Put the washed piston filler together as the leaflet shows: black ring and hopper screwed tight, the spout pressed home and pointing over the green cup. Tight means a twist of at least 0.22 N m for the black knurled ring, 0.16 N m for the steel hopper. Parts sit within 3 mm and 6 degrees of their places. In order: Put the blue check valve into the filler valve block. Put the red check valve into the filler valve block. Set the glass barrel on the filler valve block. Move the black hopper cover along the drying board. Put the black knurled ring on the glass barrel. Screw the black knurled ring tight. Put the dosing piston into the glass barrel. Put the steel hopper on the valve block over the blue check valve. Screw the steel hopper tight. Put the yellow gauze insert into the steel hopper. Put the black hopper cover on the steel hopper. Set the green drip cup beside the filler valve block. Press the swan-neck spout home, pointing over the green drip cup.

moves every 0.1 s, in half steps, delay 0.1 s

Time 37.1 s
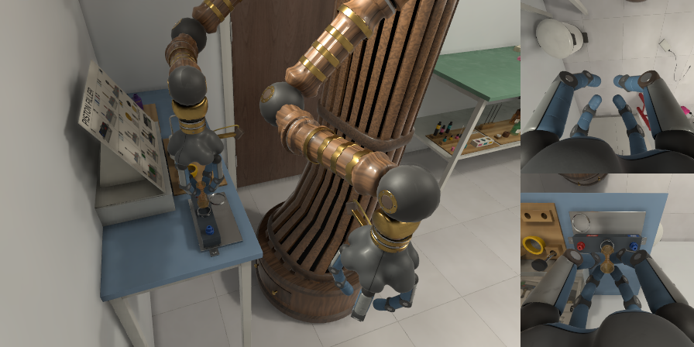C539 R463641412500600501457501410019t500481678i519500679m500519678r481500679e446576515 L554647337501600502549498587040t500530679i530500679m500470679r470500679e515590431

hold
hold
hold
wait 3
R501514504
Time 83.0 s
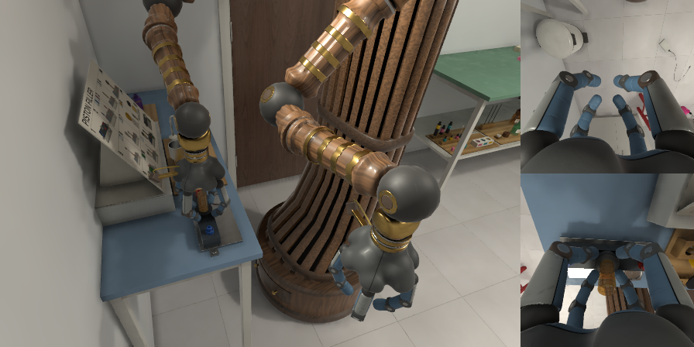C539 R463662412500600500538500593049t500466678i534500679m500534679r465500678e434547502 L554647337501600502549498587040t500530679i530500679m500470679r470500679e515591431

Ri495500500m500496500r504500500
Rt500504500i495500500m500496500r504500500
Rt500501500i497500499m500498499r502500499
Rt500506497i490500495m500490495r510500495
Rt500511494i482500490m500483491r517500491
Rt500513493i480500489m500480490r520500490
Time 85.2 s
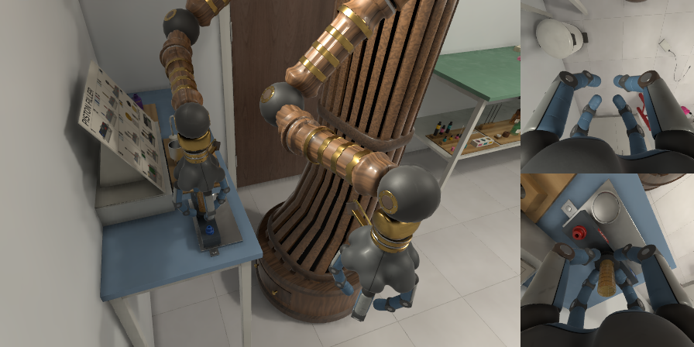C539 R463662412500600500536500407041t500470677i530500678m500530678r469500678e443570513 L554647337501600502549498587040t500530679i530500679m500470679r470500679e515590431

R500498503500602503500
R500498503500602500500e530538508
R500496503500602500500
R501498504499602501500e532534505
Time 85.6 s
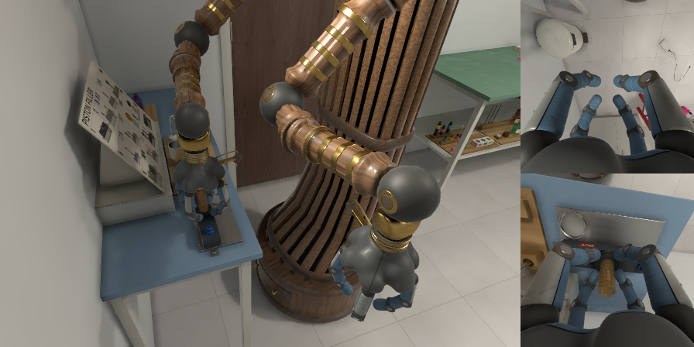C539 R463663412500600500459500409041t500469677i530500678m501530678r469500678e449579515 L554647337501600502549498587040t500530679i530500679m500470679r470500679e515590431

R501498504500602503500
R501496504501604501500t500512495i481502491m497482492r518498492
R501496504500606500500e540534501
R501498504499604501500
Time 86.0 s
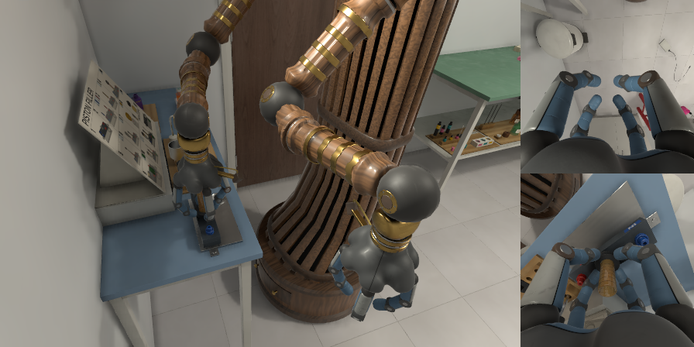C539 R463662412500600500406500465042t500469678i531499678m502530678r470501678e457587516 L554647337501600502549498587040t500530679i530500679m500470679r470500679e515590431

R501498504499594501500i480505490m493482491r517494492e534526498
R501498504500576500500i480509490m489482491r517490491
R501498504501544501500
R501498501501516501500t500512494i480513490m488483491r515488492
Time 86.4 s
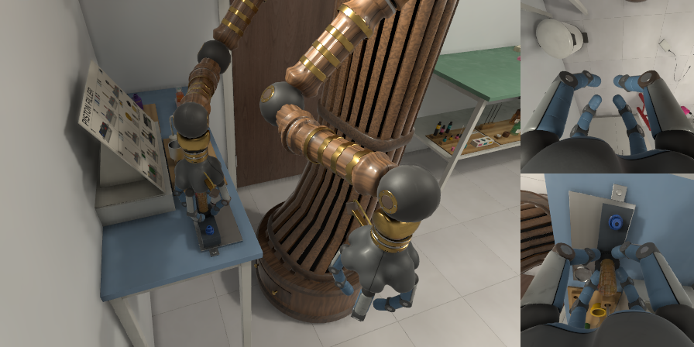C539 R463662412501600500406501533040t500469678i530494678m506529677r471505677e465593517 L554647337501600502549498587040t500530679i530500679m500470679r470500679e515590431

Ri481515491m488483492r515488493
hold
R501498504t500509496i485506493m496487494r512496495
R501496504t500503499i495501498m497495498r505498498
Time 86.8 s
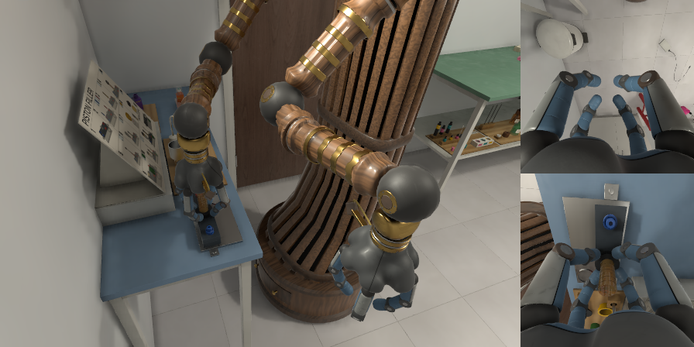C539 R462662412500600500408500538041t500469678i530497678m504530678r470503677e466594517 L554647337501600502549498587040t500530679i530500679m500470679r470500679e515590431

Rt500499500i500497500m501500500r500501500
R501494504t500499500i501498500m500501500r499500500
Rt500499500i501499500m499502500r498500500
Rt500498499i501500499m499503499r497500499
R501494501499498501500t500496499i504501499m498506500r495499500
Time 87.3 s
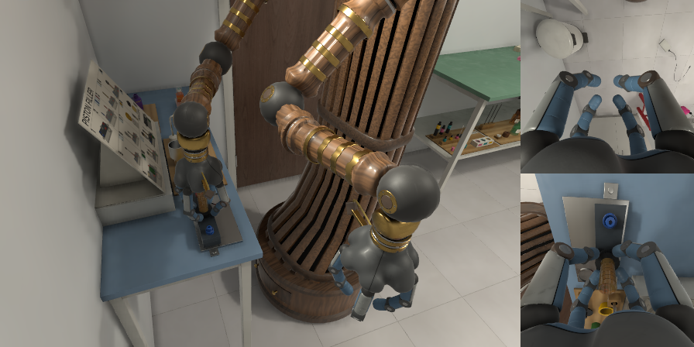C539 R462662413500600501408500539045t500467679i533494679m506531678r469504678e466594517 L554647337501600502549498587040t500530679i530500679m500470679r470500679e515590431

R501478501499474501500t500495500i506504500m497506501r495498501
R500460503500448500500i505505501m496505502r495497502e465474495
R500444503501436499500m497503501e455464494
R500432503501432499500i501503500e453460492
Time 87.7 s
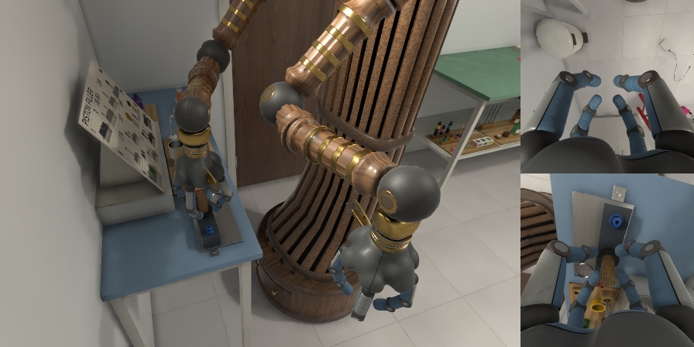C539 R463657413499600500402499520056t500462678i538497678m502537678r464502678e462592517 L554647337501600502549498587040t500530679i530500679m500470679r470500679e515590431

R498426507501432499500m499501500e452458496
R493428515501432499500r499499500e450456504
R480440536501432499500e450462526
R464454560501432499500e451468550
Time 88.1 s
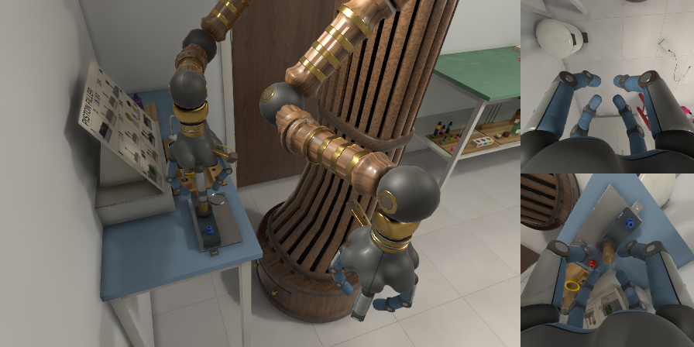C539 R462642414499600500405499469058t500461678i538500678m501538679r462501679e452583517 L554647337501600502549498587040t500530679i530500679m500470679r470500679e515591431

R451470584501434499500e452474577
R443480600501436499500e455476594
R442486601501442499500e462476596
R448488593501452499500e469474589
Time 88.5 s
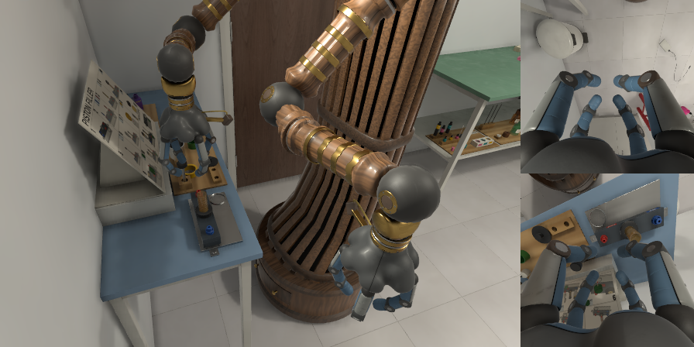C539 R454635428499600500428499430058t500461678i539500678m500538679r462500679e442578534 L554647337501600502549498587040t500530679i530500679m500470679r470500679e515590431

R458494577501466499500
R468502559501480499500
R481510538503490500500
R491514520503498500500
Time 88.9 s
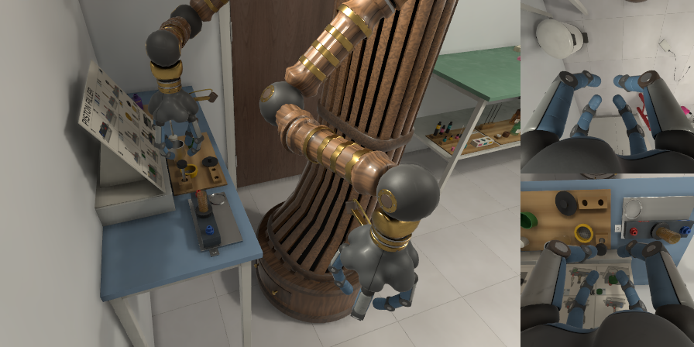C539 R442634448500600499455499410058t500461678i539500678m500538679r462500679e438574552 L554646337501600502549498587040t500530679i530500679m500470679r470500679e515590431

R497510508
hold
hold
hold
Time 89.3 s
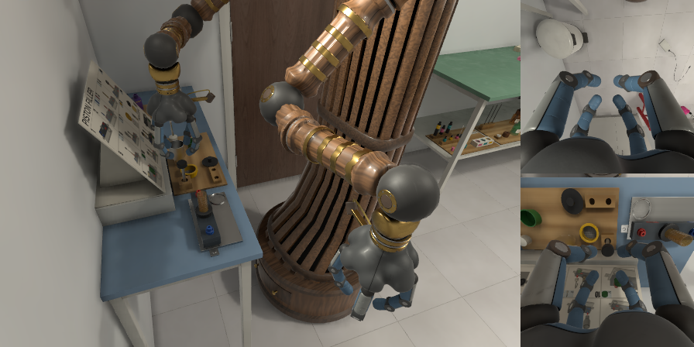C539 R441636450500600500456500410058t500461678i539500678m500538679r462500679e438575554 L554647337501600502549498587040t500530679i530500679m500470679r470500679e515590431

hold
hold
R503498500
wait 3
R503514500
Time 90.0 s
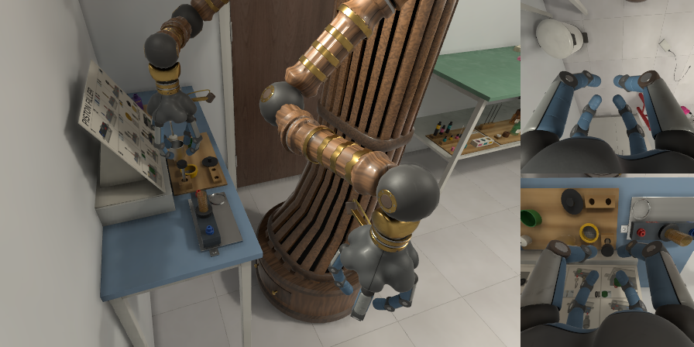C539 R441636450500600500456500410058t500461678i539500678m500538679r462500679e438575554 L554647337501600502549498587040t500530679i530500679m500470679r470500679e515590431

R503530500
R503540500
R501544501
R501540501e506508500
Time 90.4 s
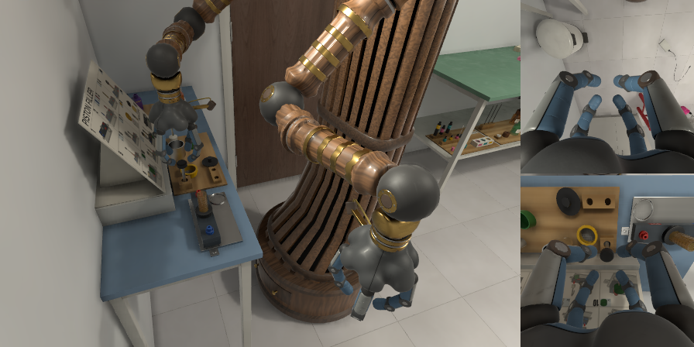C539 R441642450500600500456500410058t500461678i539500678m500538679r462500679e440577554 L554646337501600502549498587040t500530679i530500679m500470679r470500679e515590431

R501532501
R501524501
R503518503
R501510501
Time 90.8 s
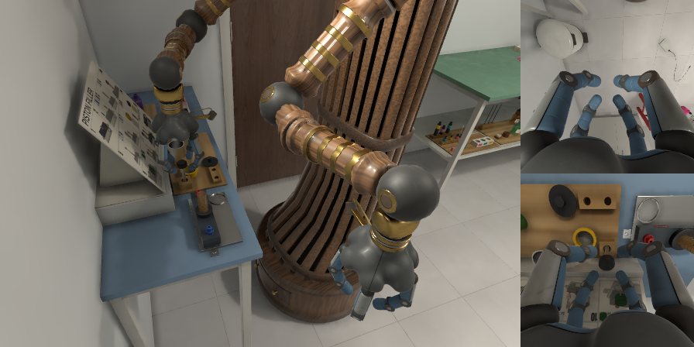C539 R441650450500600500456500410058t500461678i539500678m500538679r462500679e442579554 L554647337501600502549498587040t500530679i530500679m500470679r470500679e515590431

R501502501
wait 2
Rt500504500i496500500m500495500r505500500
hold
Rt500504500m500495500r505500500
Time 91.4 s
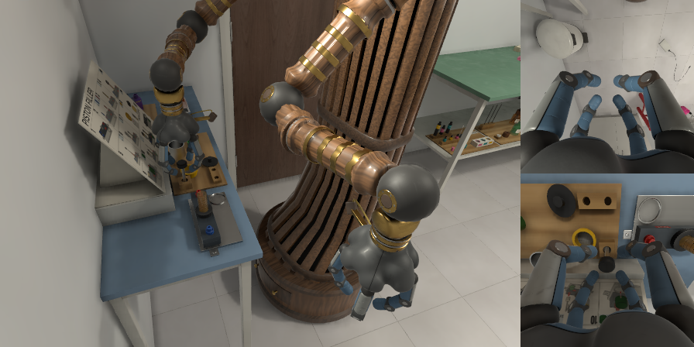C539 R441651450500600500456500410058t500461678i538500678m500538679r462500679e442579554 L554647337501600502549498587040t500530679i530500679m500470679r470500679e515590431

Rt500504501i496500501m500495500r505500500
Rt500504501i496500501m500495500r505500500
Rt500505500i496500500m500495500r505500500
Rt500506500i494500500m500495500r506500500
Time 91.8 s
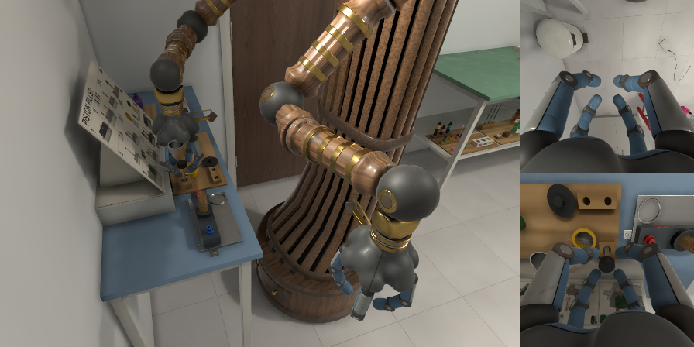C539 R441651450500600500456500410045t500468679i533500679m500532679r468500679e442579554 L554647337501600502549498587040t500530679i530500679m500470679r470500679e515590431

Rt500506500i494500500m500495500r506500500
Rt500505500i495500500m500495500r506500500
Rt500506500i494500500m500494500r506500500
Rt500506500i494500500m500494500r506500500
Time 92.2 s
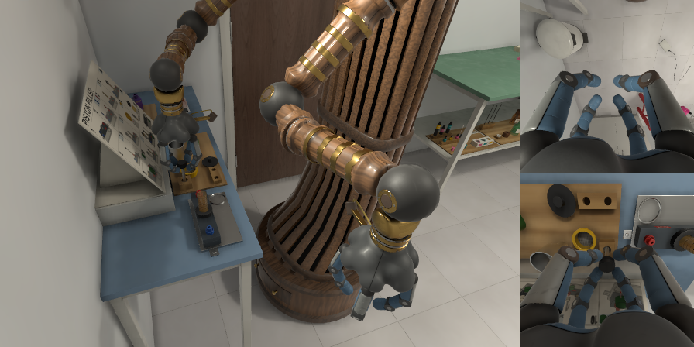C539 R441651450500600500456500410032t500474679i527500679m500526679r475500679e442579554 L554647337501600502549498587040t500530679i530500679m500470679r470500679e515590431

Rt500501499i494500499m500499499r501500499
Rt500509494i487500492m500486492r514500492
Rt500518489i474500484m500473483r527500483
Rt500520489i473500483m500472483r529500482
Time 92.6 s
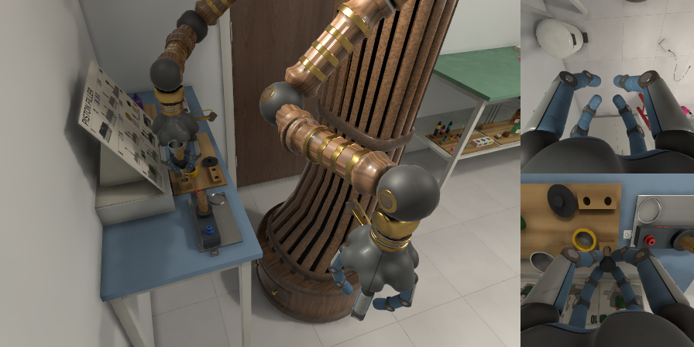C539 R441651450500600500456500410028t500476679i524500680m500524679r477500679e442579554 L554647337501600502549498587040t500530679i530500679m500470679r470500679e515590431

Rt500517491i476500486m500475486r526500485
hold
hold
R501478501
R503458500
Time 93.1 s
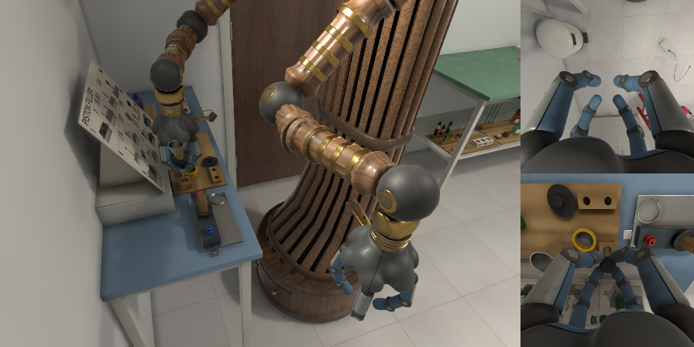C539 R441651450500600500456500410026t500478678i524500678m500523678r478500678e442579554 L554646337501600502549498587040t500530679i530500679m500470679r470500679e515590431

R504442496
R510432487t500518490i474500484m500473484r527500484e479476478
R523430461t500520488i471500481m500470481r530500481e478472452
R538432433t500522487i468500479m500467479r533500478e483474422
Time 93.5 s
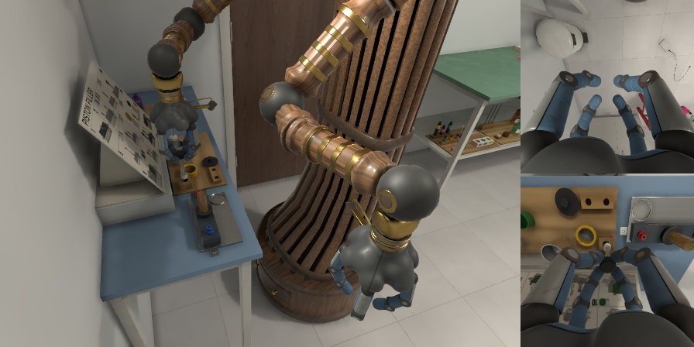C539 R442640448500600500456500410026t500478678i524500678m500523678r478500678e439576552 L554646337501600502549498587040t500530679i530500679m500470679r470500679e515591431

R551438414t500523486i466500478m500465477r535501477e490476401
R555442407i467500478e496474392
R555448410e489454397
R551454420e484442406
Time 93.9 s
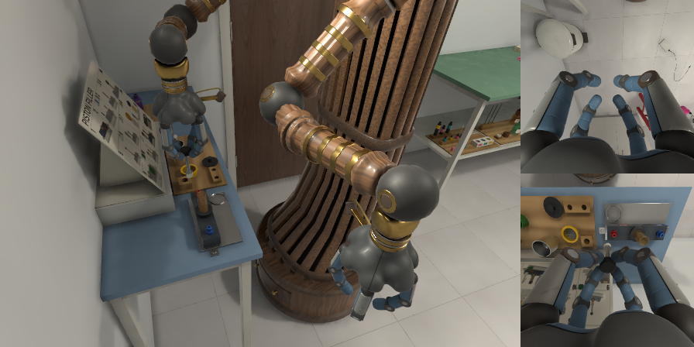C539 R452626431500600501456500410025t500478678i523500678m500523678r478500678e437570532 L554647337501600502549498587040t500530679i530500679m500470679r470500679e515590431

R541462436e495456424
R535476450e508478442
R522494468
R510506485
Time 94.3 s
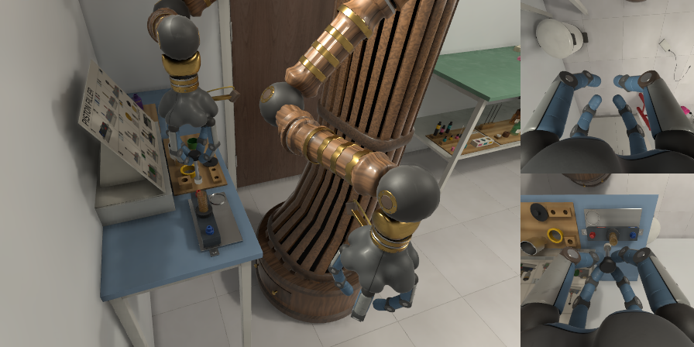C539 R461618415500600501456501410025t500478678i523500678m500523678r478500678e436561514 L554647337501600502549498587040t500530679i530500679m500470679r470500679e515590431

R504506496
hold
hold
R501498504
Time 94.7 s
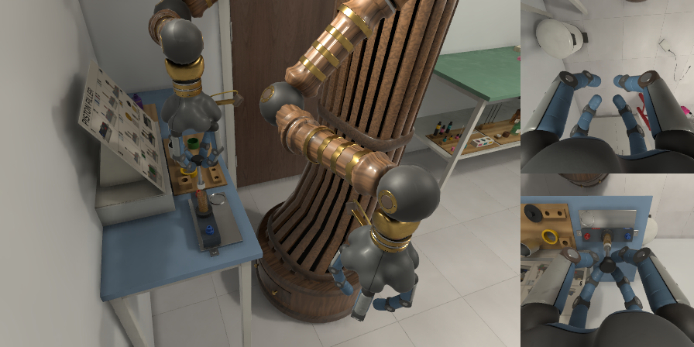C539 R463619412500600500456500410025t500478678i523500678m500523678r478500678e437561512 L554647337501600502549498587040t500530679i530500679m500470679r470500679e515590431

hold
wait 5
R500498506
hold
hold
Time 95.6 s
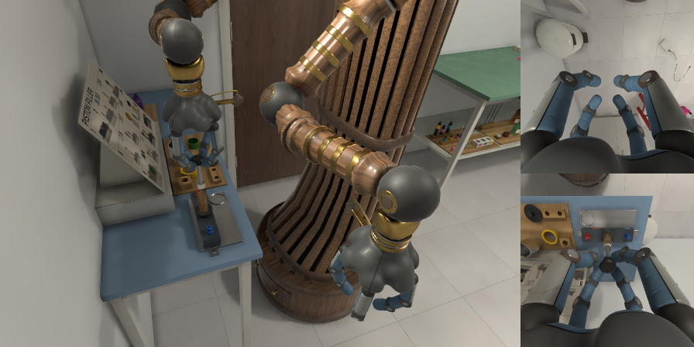C539 R463619413500600500456500410025t500478678i523500678m500523678r478500678e437561513 L554647337501600502549498587040t500530679i530500679m500470679r470500679e515590431

R501498501
R501500501m501466478
R501512501
R501526501
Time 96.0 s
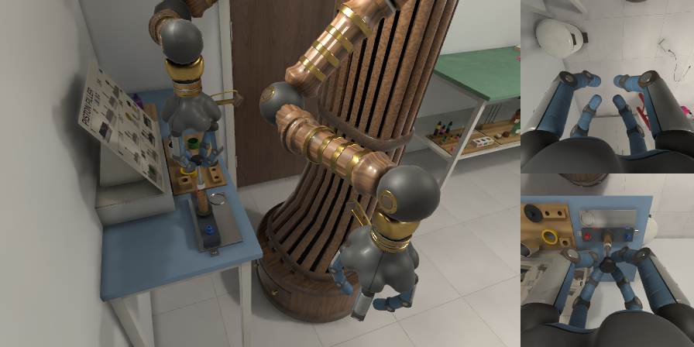C539 R463619412500600500456500410025t500478678i523500678m500523678r479500678e437561513 L554647337501600502549498587040t500530679i530500679m500470679r470500679e515590431

R501528504
R501524504
R500520503
R500518503
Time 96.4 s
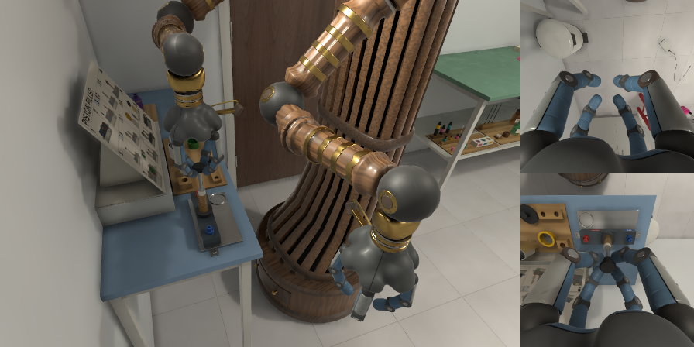C539 R463626412500600500456500410025t500478678i523500678m500523678r479500678e438564513 L554647337501600502549498587040t500530679i530500679m500470679r470500679e515590431

R503514503
hold
hold
hold
R501522504e500504503
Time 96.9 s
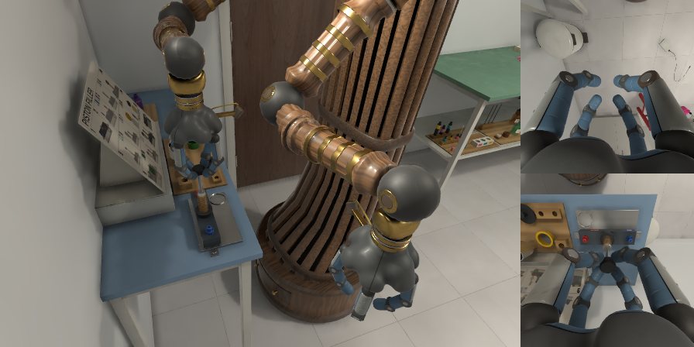C539 R463627412500600500456500410025t500478678i523500678m500523678r479500678e439565513 L554647337501600502549498587040t500530679i530500679m500470679r470500679e515590431

R501538504e504510504
R501548504e510516504
R503552503500500500500e513520504
R503554503e513520504
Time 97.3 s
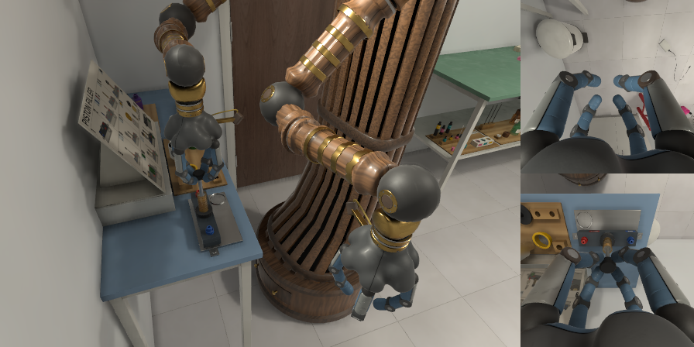C539 R462632412500600500456500410025t500478678i523500678m500523678r479500678e439566514 L554647337501600502549498587040t500530679i530500679m500470679r470500679e515590431

R501554504e513520504
R503546506e511518503
R504538504e510514502
R501534504
